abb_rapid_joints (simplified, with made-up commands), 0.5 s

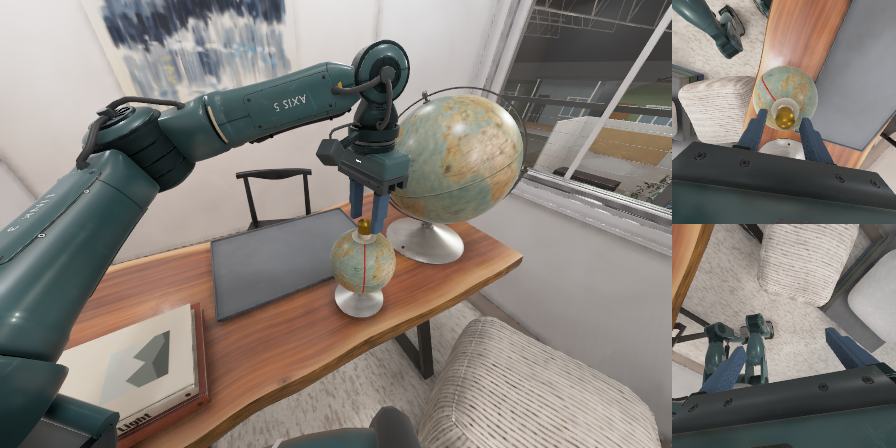R joints 22 113 5 123 -56 101 -148, 278 -371 1011, 0 0 -100, 0 -100 0, 110. L joints 106 18 -81 87 -75 104 -153, 444 35 984, -1 -1 -100, 71 70 -1, 46. Torso joints 255. Base. Head 12 35. Camera 115 18 1200, 80 17 -57, 21 -98 0
T_ROB_R: MoveAbsJ [22.3,113.4,5.1,122.6,-55.8,100.5,-147.8], v10, fine, tool0;
T_ROB_R: g_MoveTo 110.0;
T_ROB_L: MoveAbsJ [105.6,18.1,-81.0,87.3,-74.7,103.7,-153.1], v10, fine, tool0;
T_ROB_L: g_MoveTo 45.9;
Set_torso [255.0];
Set_base [0.0,0.0,0.0];
Set_head [12.0,35.0];

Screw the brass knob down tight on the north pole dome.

T_ROB_R: MoveAbsJ [22.4,113.4,5.0,122.5,-55.8,100.6,-147.9], v10, fine, tool0;
T_ROB_L: MoveAbsJ [113.0,29.5,-80.6,97.7,-65.8,106.5,-151.7], v200, fine, tool0;
Set_base [-0.1,-0.1,0.0];
